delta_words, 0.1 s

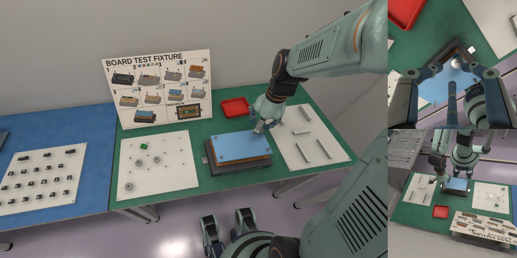R 236 501 351, -1 100 -1, 47 0 -88, 42, tips 0 -29 146, 25 14 147, -26 15 147. Base. Head -10 56. Camera 643, 0 83 56, 100 0 0

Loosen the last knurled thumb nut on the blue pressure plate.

R right 15 down 14 away 3 cw 8 open 1t500500500i500500499m500500500 B500500500
